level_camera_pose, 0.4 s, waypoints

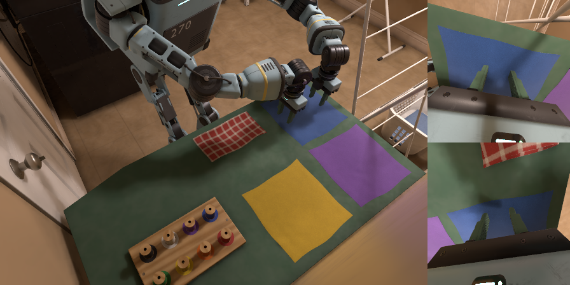R 274 810 706, 0 100 1, -55 0 83, 44. L 418 812 799, 0 100 0, 54 0 -84, 45. Base. Camera 1645, 0 81 58, 100 0 0
R569702427500600501445500583044 L604703450500600500554500416045 B500500500

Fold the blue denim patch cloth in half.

R572703427501600500445500583044 L608704450500600499554499416045
